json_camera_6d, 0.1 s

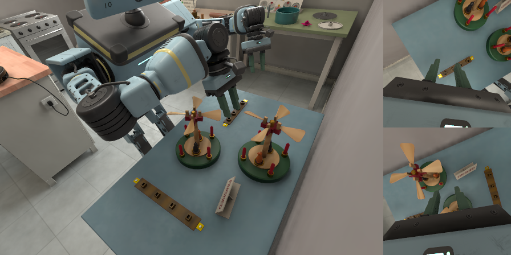R 122 -55 599, 36 82 45, -69 56 -46, 36. L 294 -262 880, 19 92 33, -97 23 -9, 36. Base. Camera 700, -10 -71 -70
{"right": {"position": [0.122, -0.055, 0.599], "rotation": [0.631, 0.146, -0.762, -0.689, 0.557, -0.464], "gripper": 0.036}, "left": {"position": [0.294, -0.262, 0.880], "rotation": [0.157, 0.306, -0.939, -0.970, 0.228, -0.088], "gripper": 0.036}, "base": [0.000, 0.000, 0.000]}

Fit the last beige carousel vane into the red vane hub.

{"right": {"position": [0.104, -0.046, 0.599], "rotation": [0.633, 0.152, -0.759, -0.690, 0.554, -0.465], "gripper": 0.036}, "left": {"position": [0.294, -0.262, 0.880], "rotation": [0.157, 0.307, -0.938, -0.970, 0.228, -0.088], "gripper": 0.036}, "base": [0.000, 0.000, 0.000]}
